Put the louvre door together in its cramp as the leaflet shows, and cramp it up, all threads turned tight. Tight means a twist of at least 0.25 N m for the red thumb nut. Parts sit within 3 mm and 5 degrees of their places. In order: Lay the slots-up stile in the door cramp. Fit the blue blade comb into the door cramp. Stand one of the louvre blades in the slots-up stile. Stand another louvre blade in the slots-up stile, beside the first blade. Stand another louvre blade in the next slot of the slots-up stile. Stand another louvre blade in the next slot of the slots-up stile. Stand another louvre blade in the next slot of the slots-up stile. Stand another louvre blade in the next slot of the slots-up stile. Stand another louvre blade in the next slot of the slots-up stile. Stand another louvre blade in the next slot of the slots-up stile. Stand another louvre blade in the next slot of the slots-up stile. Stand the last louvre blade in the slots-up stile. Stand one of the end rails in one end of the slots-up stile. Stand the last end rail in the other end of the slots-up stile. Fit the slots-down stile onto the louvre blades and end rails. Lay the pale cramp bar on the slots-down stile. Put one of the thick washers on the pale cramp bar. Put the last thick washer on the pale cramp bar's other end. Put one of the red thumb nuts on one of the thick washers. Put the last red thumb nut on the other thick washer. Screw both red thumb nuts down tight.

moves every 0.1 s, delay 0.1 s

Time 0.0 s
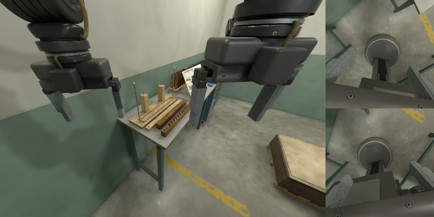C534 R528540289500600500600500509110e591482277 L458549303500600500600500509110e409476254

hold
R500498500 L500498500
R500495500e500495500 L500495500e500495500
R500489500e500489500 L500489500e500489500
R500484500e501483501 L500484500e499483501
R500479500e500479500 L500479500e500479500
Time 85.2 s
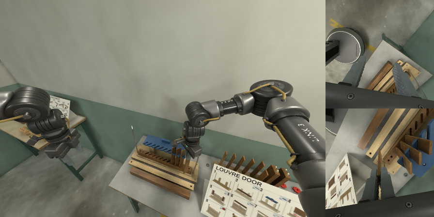C534 R530646334501600500458501591006e588551329 L402622322500600500500500600052e360536281

R437517531500503501500
R443517541
R455516542501502500500
R467512537
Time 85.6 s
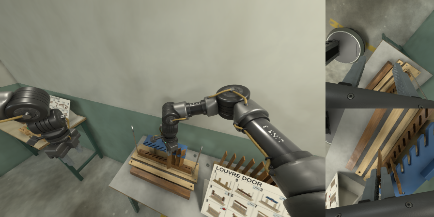C534 R506652346500600499460501592006e562557333 L402622322500600500500500600052e360536281

R481508525
R492503513
hold
hold
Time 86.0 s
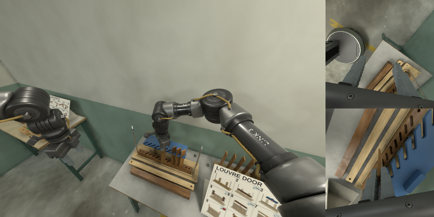C534 R499655355501600500461500592006e550561332 L402623322500600500500500600052e360536281

hold
hold
hold
R505500503
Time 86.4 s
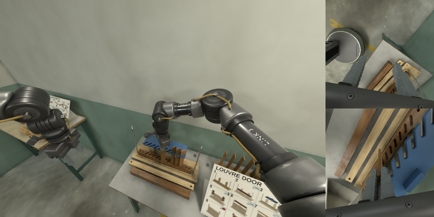C534 R499655355501600500461500592006e550561332 L402622322500600500500500600052e360536281

R510500505500500501500
R515500506
R516500506
R518500508
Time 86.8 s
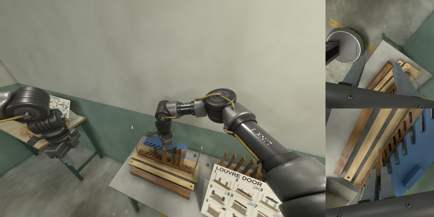C534 R503655357500600500461500592006e553561333 L402622322500600500500500600052e360536281

R518500508
R516503507
R512505505
R507508502
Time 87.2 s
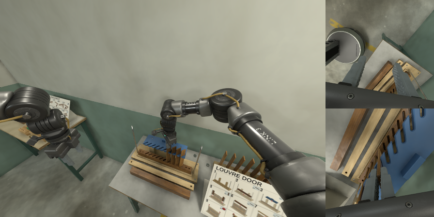C534 R509656359500600500461500592006e558561333 L402622322500600500500500600052e360536281

R502509501
R500511500
R499510500
R500507500
